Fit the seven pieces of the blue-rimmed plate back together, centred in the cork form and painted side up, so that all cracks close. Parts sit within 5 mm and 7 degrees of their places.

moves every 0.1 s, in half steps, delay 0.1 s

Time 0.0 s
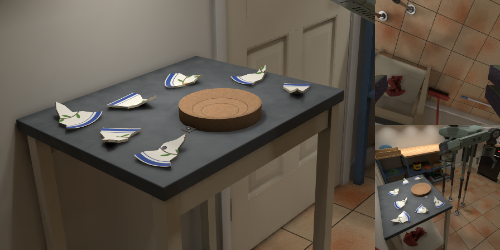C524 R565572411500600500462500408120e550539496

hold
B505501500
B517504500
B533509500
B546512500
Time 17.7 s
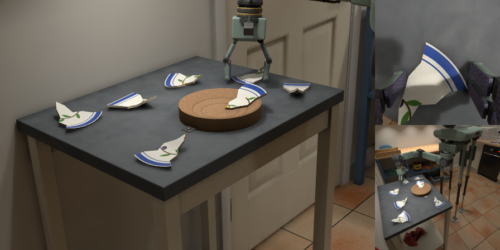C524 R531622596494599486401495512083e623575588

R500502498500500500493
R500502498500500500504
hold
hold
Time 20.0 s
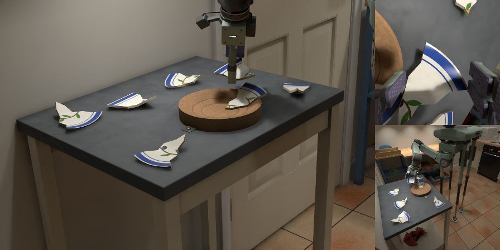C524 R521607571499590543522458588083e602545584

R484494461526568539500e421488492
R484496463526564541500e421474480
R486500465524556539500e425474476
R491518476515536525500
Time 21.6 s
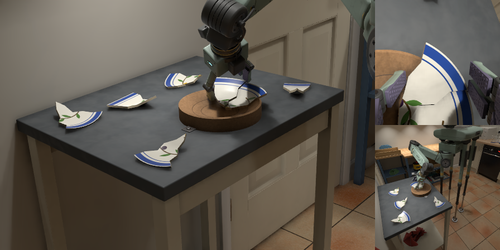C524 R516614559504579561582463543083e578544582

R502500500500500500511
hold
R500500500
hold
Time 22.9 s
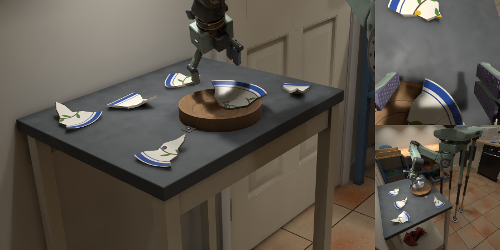C524 R508607571506589546584471545098e585547584

R422510605458510500505
R425510596460510500500
R433510590464508500500
R453518561476506501500
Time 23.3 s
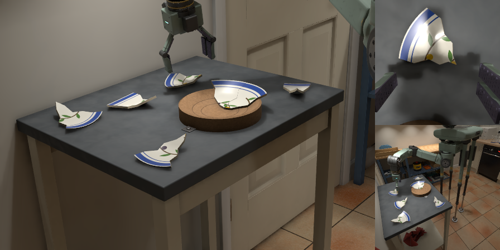C524 R493609592508598516588485546103e577557587

R474524532488502503500
R489518511
R496508504500500500500
hold
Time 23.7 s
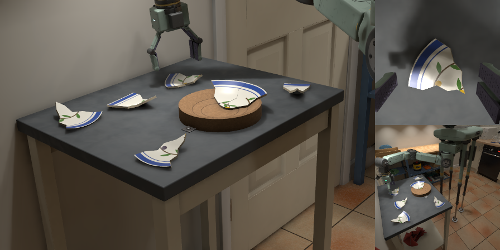C524 R486612600508600504589491545103e570563586

hold
R502514500
R502528500500500502493
R504536500
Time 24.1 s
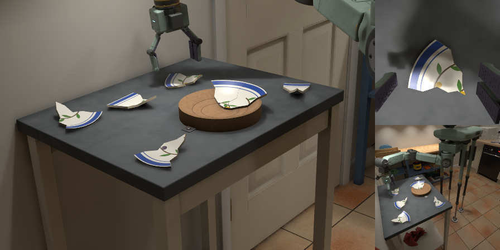C524 R486613601508600504589491545103e570563586

R502534502
R502530502
R502522500
R502512500
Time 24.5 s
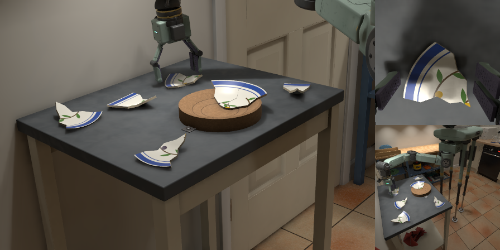C524 R487620601508600504589492545096e571566587

hold
R500502500
R500502500500500500484
hold
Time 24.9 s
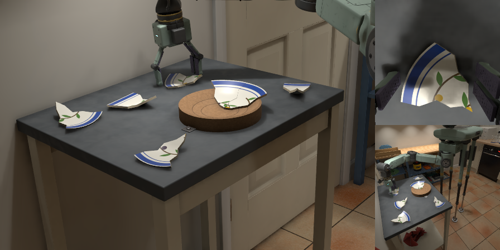C524 R487622601507600504589492545096e572567588

hold
hold
hold
hold
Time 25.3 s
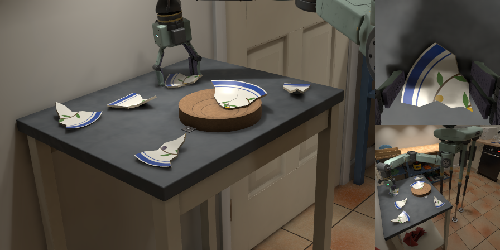C524 R487622601507600504589492545086e572567588

R500500500500500500493
hold
hold
hold
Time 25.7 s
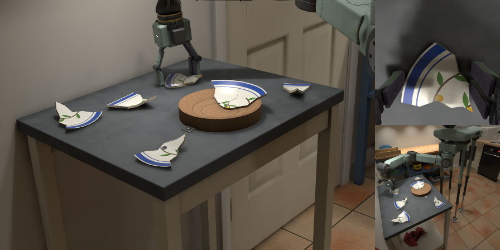C524 R487622601507600504589492545086e572567588

hold
R500480500
R502458498500496498500e496486496
R509438483496480496500
R518434465492460494500e508460494
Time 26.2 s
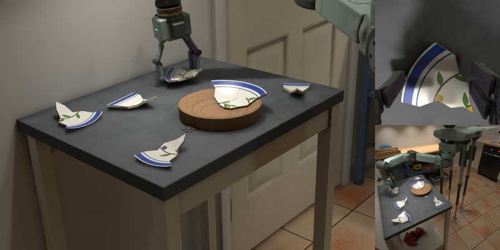C524 R487617600508600504588491547086e572566587

R531450446488440493500e520456495
R538476436483428491500e524474499
R540494432479422491500e524482501
R540496430478420493500e522484501
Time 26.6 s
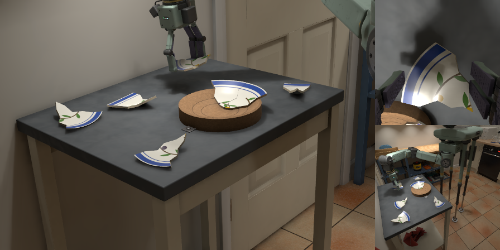C524 R493608589512599499559493581086e575559587

R540492430478420495500e520494503
R542492427476418495500e520490501
R540494430474420495500e516492501
R540494430472422498500e514502503
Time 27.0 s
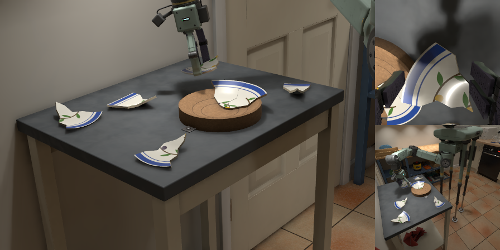C524 R502607575518598493506507600086e580556587

R540494430470420500500e516496501
R542494429470420502500e514498501
R542494429470422504500e514492499
R540494430468424504500e510504503
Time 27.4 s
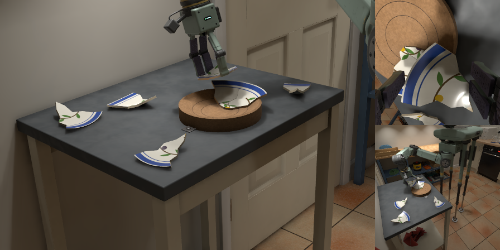C524 R510606560524596485452525584086e583555587

R540492430466422506500e506508504
R540494430466424506500e502506502
R540494430466424508500e504506502
R540494430465426510500e502506502
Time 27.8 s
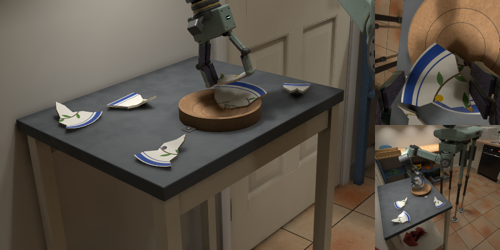C524 R518605545530593478415536539086e585556588

R536504436465432510500e500520506
R531518444468442508500e500512504
R518532465480464505500e498510502
R507536488
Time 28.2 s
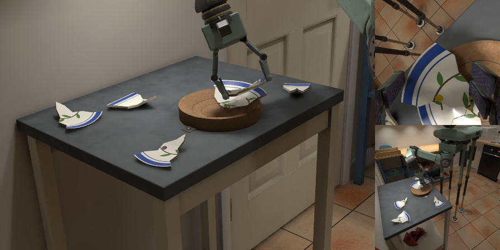C524 R525607533535589473406534489086e585558588

R502526498
hold
R500500500500500500500
hold
R498500500
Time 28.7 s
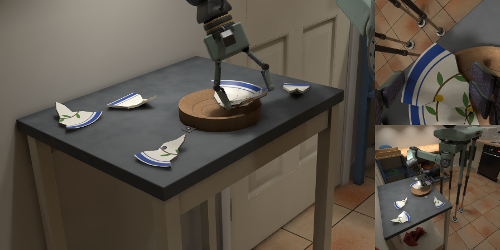C524 R526611532535589472407533486086e585560589

R498508502498500500500
R500516502496500500500
R500518502
R500514502
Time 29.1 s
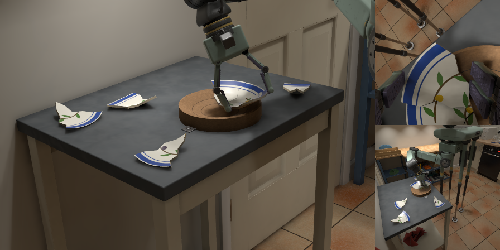C524 R526613532536589470407533486086e585561589

R498508504
R500504504
R500502504
R500502502500500500511
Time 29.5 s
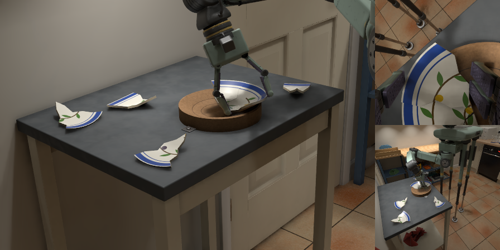C524 R526615533535589470407533486086e586563589

hold
hold
hold
hold
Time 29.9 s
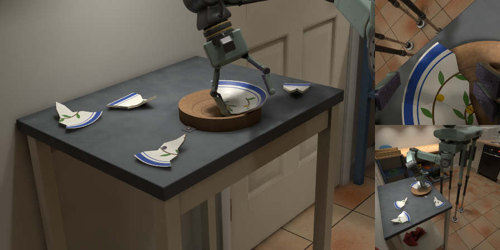C524 R526615533535589470407533486097e586563589

hold
R500480498500502500500
R494462494504506500500
R473460476516526499500
R449472455528546496503
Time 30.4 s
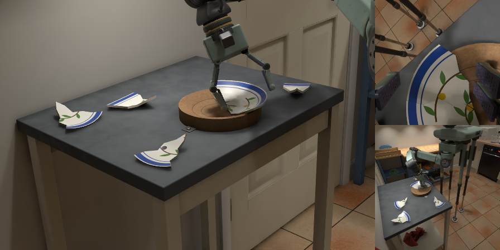C524 R525611533535589471406533488097e586561589

R432488440536564496500e430438466
R424500432540572500500e414472469
R422506430538576502500e406498471
R422506428536576506500e404504465
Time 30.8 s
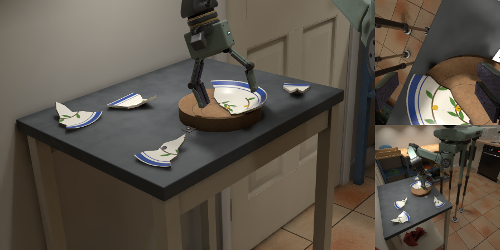C524 R513608522527594480411532533100e572550583

R422506428535578508500e404506459
R422506428533580512503e403510453
R420506428529582514500e409502445
R422506430525580517504e416496439
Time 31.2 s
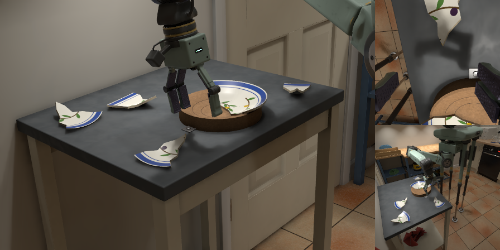C524 R497609507515599493442514580100e552551575

R426504434523576517500e422498436
R435506442519568517500e430504440
R454516459513548515500e453504457
R475522477507526510500
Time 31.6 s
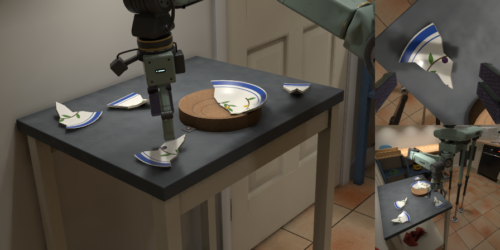C524 R482610494504600505491495599104e536550562

R490518493502512504500
R496506498500504502500
R500502500
hold
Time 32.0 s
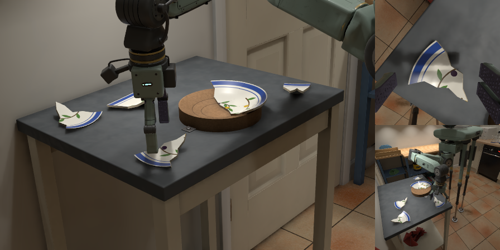C524 R478613491501600508504492600104e532551558

R500502502
R500514502
R502526502500500500493
R502534502
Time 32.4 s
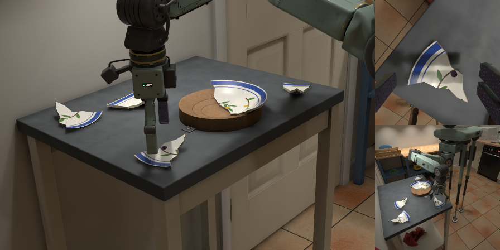C524 R478614491500600508503492600104e532551559

R500534502
R500528502
R500520502
R500512502
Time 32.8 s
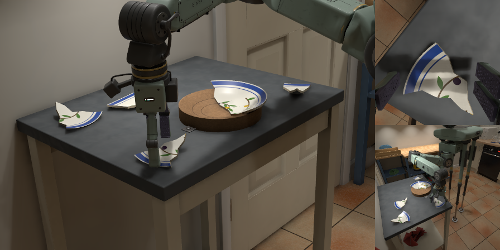C524 R478620492501600508504492600097e532554559

R500508502
hold
hold
R500500500498498500484
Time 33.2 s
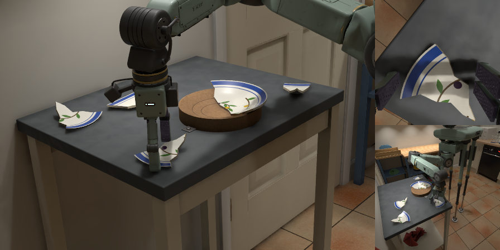C524 R478622492500600508504492600097e532555560

hold
R500500500500500500500
hold
hold
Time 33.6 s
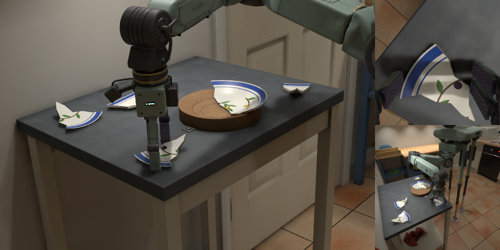C524 R478622492500600507503493600086e532555560

R500500500
R500500500500500500494
hold
hold
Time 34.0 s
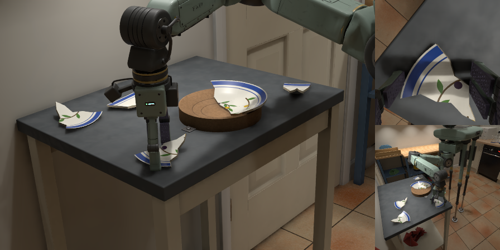C524 R478622492500600507503493600086e532555560

hold
hold
R500480500
R504460506498496500500
R525444523490482501500
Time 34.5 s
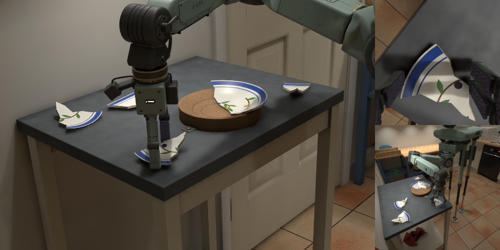C524 R478620492500600507503493600086e532555560

R549442547478466501500
R572456570468450502500
R587472583462440504500e631582613
R593484587461436510500
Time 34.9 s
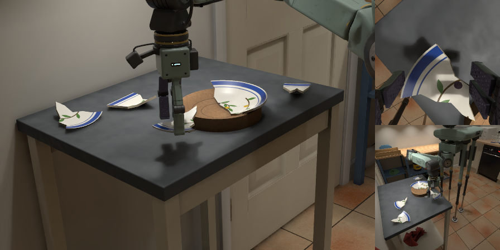C524 R490610502498600490476509597086e547556573

R593486589459436514500
R589488585463438518500
R580496576467446518500
R551516547479464511500
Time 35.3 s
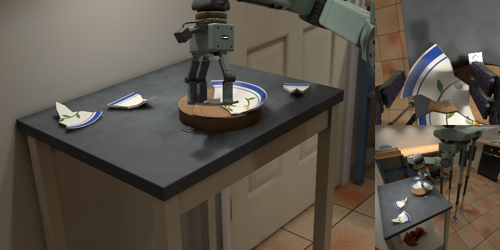C524 R508607520497593463436526572086e577579590

R523530521490482505500
R506526504498494500500
hold
hold
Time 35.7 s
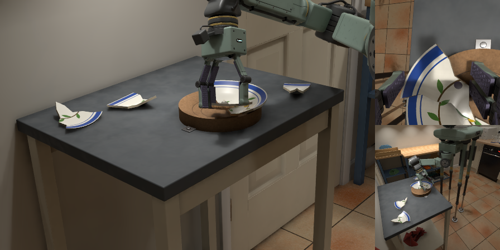C524 R513611524498590456427529562086e587591591

hold
R500510502
R500518502
R500518500
R500514500
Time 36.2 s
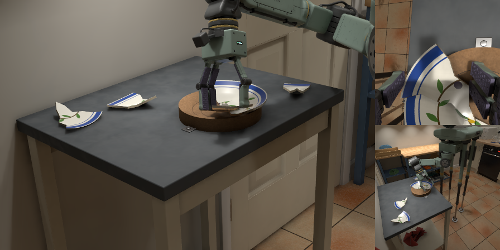C524 R513613524498590456427529562086e588592591

R502510502
R504506504
hold
R502502500500498500511
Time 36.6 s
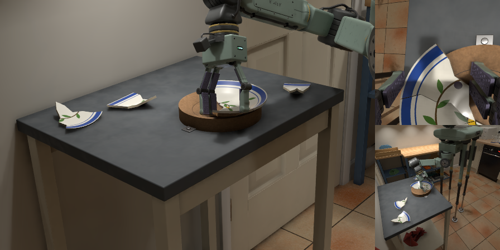C524 R513615525498590456427529562086e589594591

hold
R500502500500500500500
hold
hold
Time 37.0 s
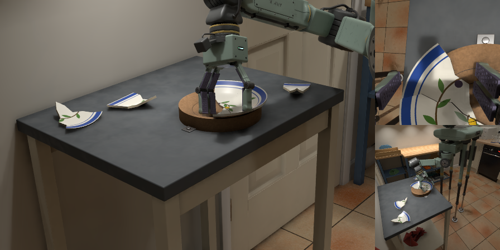C524 R514615525498590456426528561097e589594591

hold
R498482500
R492466500500498502500
R464460504504492504500
